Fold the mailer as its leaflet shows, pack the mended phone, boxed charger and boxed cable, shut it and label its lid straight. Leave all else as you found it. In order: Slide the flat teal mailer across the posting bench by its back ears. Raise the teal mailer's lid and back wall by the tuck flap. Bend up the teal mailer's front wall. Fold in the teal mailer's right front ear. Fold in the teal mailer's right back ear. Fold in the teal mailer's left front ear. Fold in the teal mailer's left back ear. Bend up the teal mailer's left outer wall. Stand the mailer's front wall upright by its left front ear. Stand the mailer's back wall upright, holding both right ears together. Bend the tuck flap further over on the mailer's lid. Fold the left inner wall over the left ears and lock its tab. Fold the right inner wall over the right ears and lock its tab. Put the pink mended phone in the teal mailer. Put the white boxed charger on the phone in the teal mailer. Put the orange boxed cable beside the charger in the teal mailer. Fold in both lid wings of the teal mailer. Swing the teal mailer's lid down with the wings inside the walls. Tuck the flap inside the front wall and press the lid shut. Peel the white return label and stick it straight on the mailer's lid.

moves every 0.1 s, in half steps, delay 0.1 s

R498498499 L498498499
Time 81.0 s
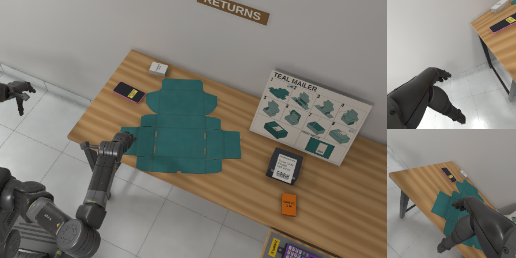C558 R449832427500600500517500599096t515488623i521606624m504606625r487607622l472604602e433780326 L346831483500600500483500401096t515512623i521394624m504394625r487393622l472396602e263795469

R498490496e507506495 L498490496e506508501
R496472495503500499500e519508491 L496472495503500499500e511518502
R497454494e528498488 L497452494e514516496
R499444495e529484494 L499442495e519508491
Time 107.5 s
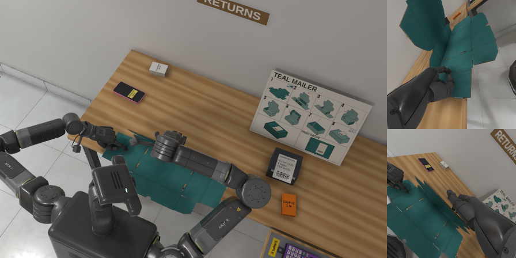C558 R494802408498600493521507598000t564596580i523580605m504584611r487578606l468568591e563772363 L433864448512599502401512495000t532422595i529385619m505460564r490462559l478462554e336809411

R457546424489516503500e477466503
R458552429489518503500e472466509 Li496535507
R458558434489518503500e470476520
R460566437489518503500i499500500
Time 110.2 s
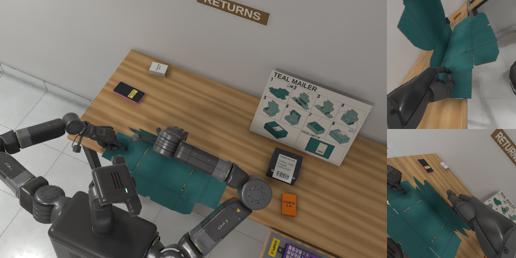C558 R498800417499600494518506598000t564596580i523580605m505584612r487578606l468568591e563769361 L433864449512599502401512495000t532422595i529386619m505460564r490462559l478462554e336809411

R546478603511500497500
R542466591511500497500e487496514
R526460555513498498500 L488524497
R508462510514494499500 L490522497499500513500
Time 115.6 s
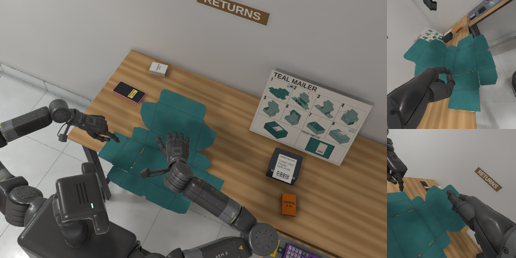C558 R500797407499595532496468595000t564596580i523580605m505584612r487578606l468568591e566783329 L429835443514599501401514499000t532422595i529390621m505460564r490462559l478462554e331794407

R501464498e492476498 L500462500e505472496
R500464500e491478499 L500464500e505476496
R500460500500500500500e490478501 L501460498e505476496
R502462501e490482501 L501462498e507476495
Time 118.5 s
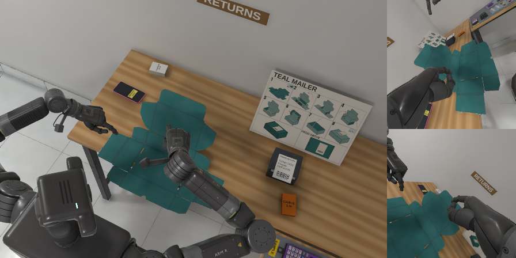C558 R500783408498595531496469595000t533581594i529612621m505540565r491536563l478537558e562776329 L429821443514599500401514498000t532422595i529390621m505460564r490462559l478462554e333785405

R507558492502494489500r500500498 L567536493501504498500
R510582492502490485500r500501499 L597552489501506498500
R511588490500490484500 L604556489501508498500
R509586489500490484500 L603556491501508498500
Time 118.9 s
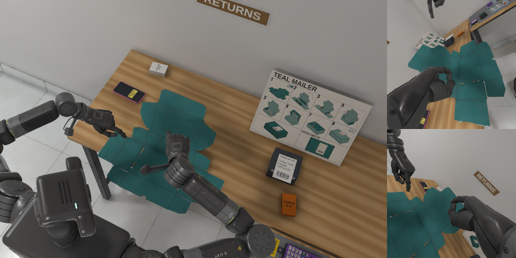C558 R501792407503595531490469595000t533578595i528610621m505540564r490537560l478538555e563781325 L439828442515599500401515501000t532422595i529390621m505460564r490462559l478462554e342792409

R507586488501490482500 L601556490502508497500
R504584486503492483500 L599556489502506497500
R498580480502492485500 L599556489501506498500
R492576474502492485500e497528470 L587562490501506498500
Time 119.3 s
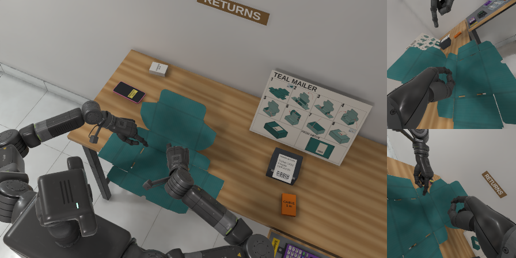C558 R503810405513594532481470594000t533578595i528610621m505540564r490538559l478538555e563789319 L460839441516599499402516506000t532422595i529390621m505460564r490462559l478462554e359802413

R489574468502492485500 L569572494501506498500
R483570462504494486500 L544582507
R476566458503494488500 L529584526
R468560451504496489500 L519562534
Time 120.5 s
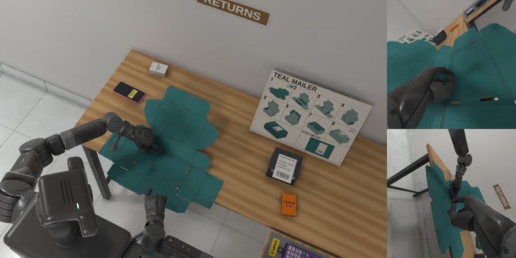C558 R487849377532585542463470588000t533578595i528610621m505540564r490538559l478538555e552813300 L471863445517598499402517510000t532422595i529390621m505460564r490462559l478462554e374812411

R486574480501498494500 L464514490501500505500
R497580494 L484520500501500510500e495492504
R502586501 L488522505501500510500
R502562504e490510501 L491520504501500510500
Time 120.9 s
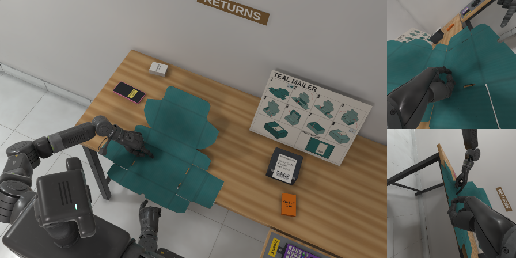C558 R484863373536583544461471587000t533578595i528610621m505540564r490538559l478538555e547818296 L462865442515599500402515510000t532422595i529387620m505460564r490462559l478462554e366811409

R501530503 L493520500500500507500i499505502
Li499506503
Li499508504
Li498510504
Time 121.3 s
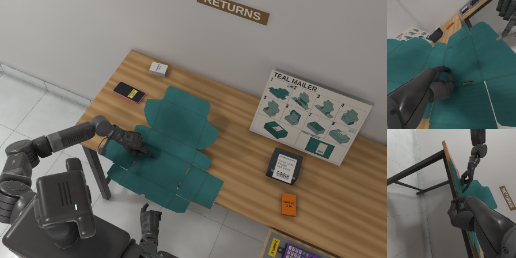C558 R484872373535583544461471587000t533578595i528610621m505540564r490538559l478538555e546820296 L461865443514599500401514510000t532422595i530382617m505460564r490462559l478462554e365811410

Li498511505
Li498512505
R502498504 Li498513506
R503498506 Li498514506
L498516499i498515506
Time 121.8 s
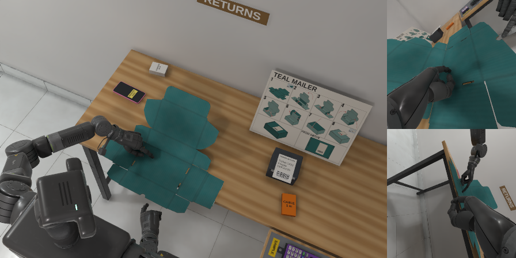C558 R484871373535583544461471587000t533578595i528610621m505540564r490538559l478538555e546820296 L461865443514599500402514510000t532422595i530383618m505460564r490462559l478462554e365811410

R501500503 Li497516506
Li497517506
Li497518506
R501496505 Li497518506
R503484523500504500500 Li497519506
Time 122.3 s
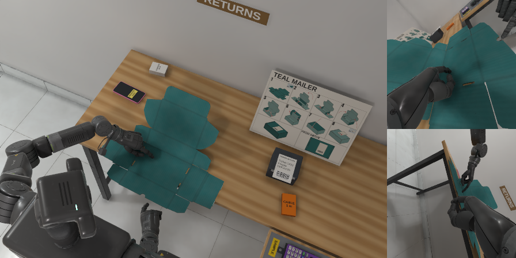C558 R484871373535583544461471587000t533578595i528610621m505540564r490538559l478538555e546820296 L461865443515599500402515510000t532422595i529385619m505460564r490462559l478462554e365811410

R505468540
R508452542499504502500 Li498520506
R512442535
R517438538e518480529 Li499520506
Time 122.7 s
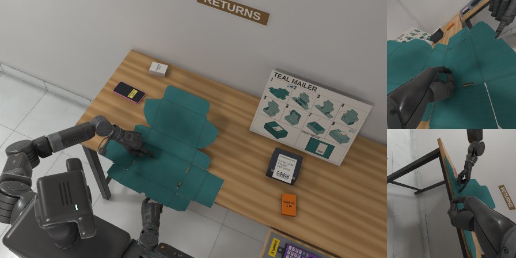C558 R485865379536583543463471588000t533578595i530606623m505540564r490538559l478538555e546820300 L462865443515599500402515510000t532422595i527387620m505460564r490462559l478462554e365811410

R522442545i498504498e519476534 Li500521506
R528452556i498508497 Li500521506
R532466560i498507498 Li501522506
R534484564i498508497 Li501522506
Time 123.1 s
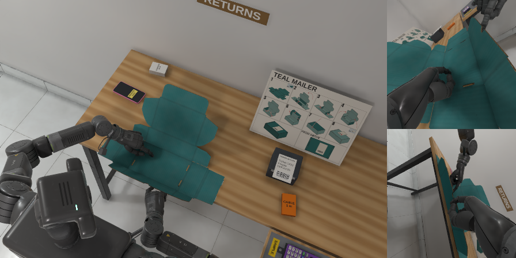C558 R489855387535583543462471588000t533578595i530606622m505540564r490538559l478538555e549815305 L462864443515599501402515509000t532422595i526388620m505460564r490462559l478462554e365811410

R535498567i498507497
R534514564i497508497 Li502522506
R530522548
R513506494e508494491 Li503522506
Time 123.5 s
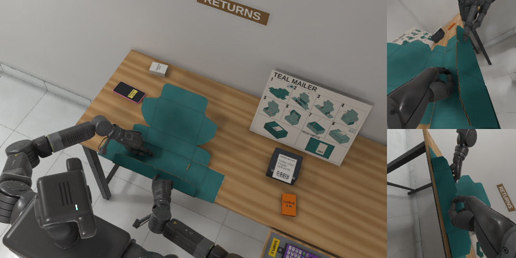C558 R495855399535583543462471588000t533578595i529611621m505540564r490538559l478538555e551813310 L462864443515599501402515509000t532422595i526389621m505460564r490462559l478462554e365811410

R505486440i498504499e517486459 Li503521505
R519498407i498501500e524476426 Li503521505
R544520405 Li503522505
R568530415495496501500i499497501
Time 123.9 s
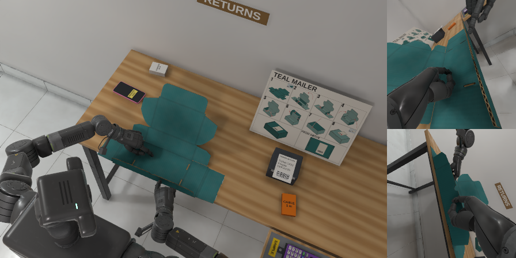C558 R498856388536583543463470588000t533578595i527615620m505540564r490538559l478538555e554810303 L462864444516599500402516509000t532422595i527390622m505460564r490462559l478462554e365811410

R584526428490490501500i501496501 Li503520505
R596520443485486503500i502496501
R593516455484486504500 Li503520504
R561508475489490503500 Li503519504
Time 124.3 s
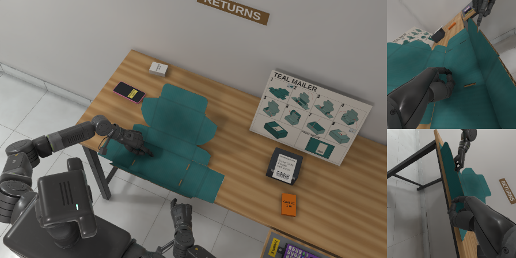C558 R515861373532586539457476587000t533578595i528611621m505540564r490538559l478538555e561795285 L462864444516599501402516508000t532422595i528390622m505460564r490462559l478462554e365811410

R523502493
Li503520504
hold
R497498501
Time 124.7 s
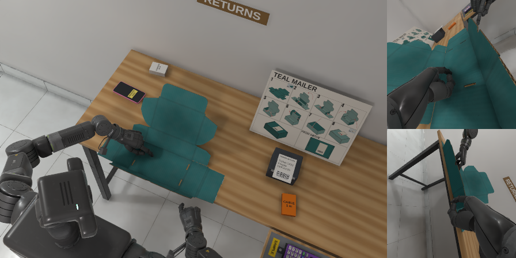C558 R521862371530588538454479586000t533578595i529610621m505540564r490538559l478538555e563787280 L462864444516599501402516508000t532422595i529390621m505460564r490462559l478462554e365811410

hold
L491524492
R499500502e496506495
Re492514486
Re487520479
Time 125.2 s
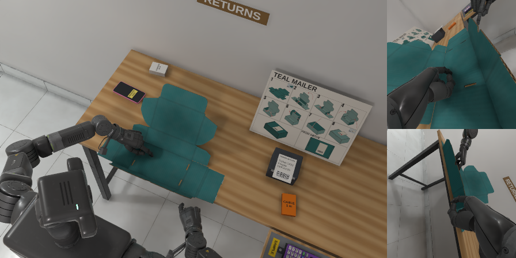C558 R521862371530588537454479586000t533578595i529610621m505540564r490538559l478538555e563788280 L462864444516599501402515508000t532422595i529390621m505460564r490462559l478462554e365811410

Re485522478
Re484522477
Re482524476
Re480524475 Li502519505
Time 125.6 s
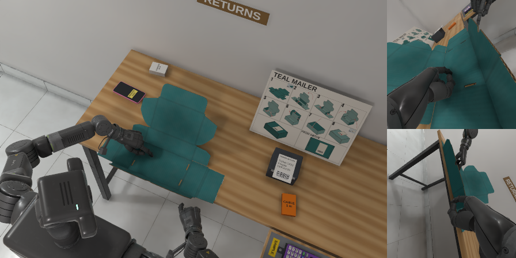C558 R521862371530588537454479586000t533578595i529610621m505540564r490538559l478538555e560792275 L462864444516599500402516508000t532422595i529391621m505460564r490462559l478462554e365811410

Re479526476
Re477526475
Re475528476
Re471530474
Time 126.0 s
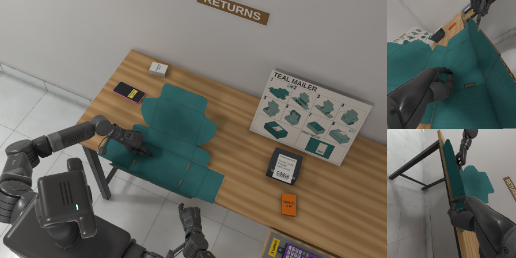C558 R521862371530588537454479586000t533578595i529610621m505540564r490538559l478538555e556797270 L462864444516599500402515508000t532422595i529390621m505460564r490462559l478462554e365811410

Re468532475
Re467532476 Li501519504
Re465532477
Re462534478
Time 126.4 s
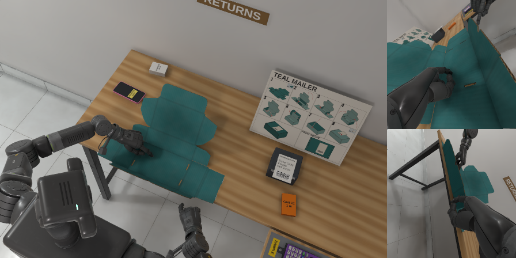C558 R521862371530588537454479586000t533578595i529610621m505540564r490538559l478538555e550803265 L462864444516599501402515508000t532422595i529390621m505460564r490462559l478462554e365811410

Re458536478
Re455538478
Re453538482
Re450538482
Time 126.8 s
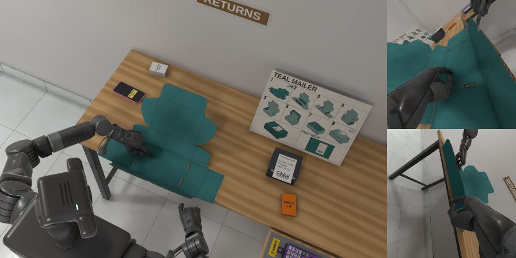C558 R521862371530588537454479586000t533578595i529610621m505540564r490538559l478538555e542809261 L462864444516599500402515508000t532422595i529391621m505460564r490462559l478462554e365811410

Re446538485
R506500513498498499500e465532500 Li501518505
R519504534498492499500e512512530
R533500554496486502500e558488559
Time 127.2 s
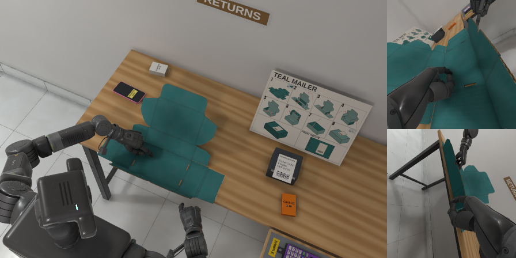C558 R521862373529588537453479586000t533578595i529610621m505540564r490538559l478538555e533817258 L462864444515599501402515508000t532422595i529390621m505460564r490462559l478462554e365811410

R537488559489482510500
R533478559484482516500
R524474554479482520500
R514474552477482524500
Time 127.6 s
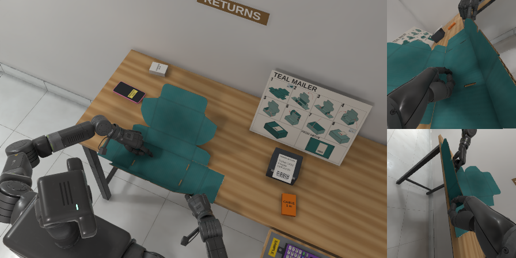C558 R527860384519592533445482581000t533578595i530610621m505540564r490538559l478538555e547812272 L462864444515599501402515509000t532422595i529390622m505460564r490462559l478462554e365811410

R505476551474482524500i499500500
R495478553474480524500
R486482552475480523500 Li501518504
R476484549475480520500i499501500
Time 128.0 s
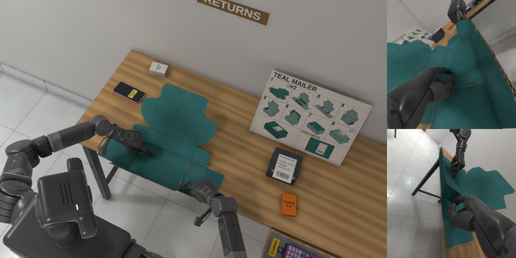C558 R528856393500598518436487576000t533578595i529609622m505540564r490538559l478538555e554809289 L462864444516599501402515509000t532422595i529390622m505460564r490462559l478462554e365811410

R467488545475478515500
R455492541479474508500i499502500
R444496532483470502500i499503499
R438504519486466496500
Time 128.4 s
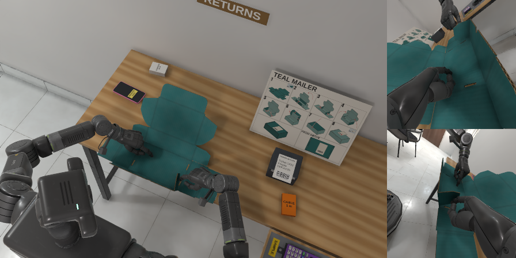C558 R520854401490600501425492566000t533578595i528608622m505540564r490538559l478538555e552812309 L462864444516599500402516509000t532422595i529391621m505460564r490462559l478462554e365811410

R440514504488464493500i501503499
R463512497
R504496500502504501500
R542484499509526505500i501502499
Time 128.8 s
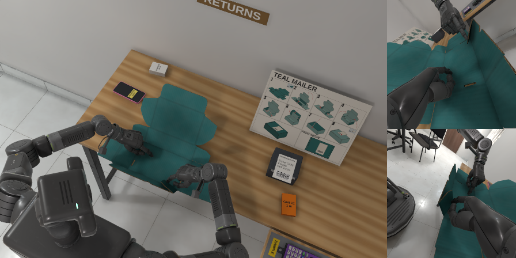C558 R511856402494600492414499551000t533578595i528611621m505540564r490538559l478538555e548813320 L462864444516599500402516509000t532422595i529390621m505460564r490462559l478462554e365811410

R563486488512536507500i501501499
R562496476515536502500i501500500
R552502466521530496500i500498500
R543508470523522497500i500498501
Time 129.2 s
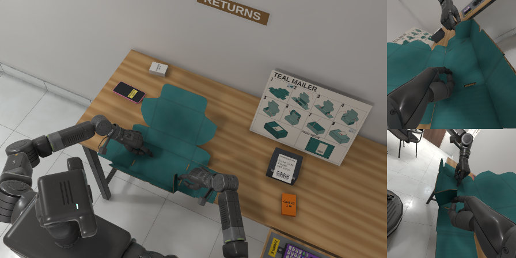C558 R522854400491600504429491569000t533578595i529612621m505540564r490538559l478538555e552812309 L462864444516599500402516509000t532422595i529390621m505460564r490462559l478462554e365811410

R541514485524510507500
R544518505525502517500
R550524518523496525500 Li500518505
R554524527523494525500
